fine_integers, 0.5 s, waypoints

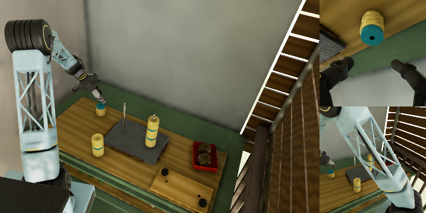R 769 49 146, 29 -44 -85, 83 55 0, 71, tips 0 -48 175, 30 124 157, 0 46 178, -30 124 157. Camera -344 -345 1062, 77 3 -64, 13 -98 12
76904,4932,14623,12397,23190,-3593,7105,0,-4838,17532,3034,12444,15728,0,4598,17785,-3034,12438,15694

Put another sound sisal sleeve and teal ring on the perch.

76022,5619,12709,12386,23215,-3539,7177,0,-4876,17535,3034,12440,15739,0,4631,17788,-3034,12387,15775
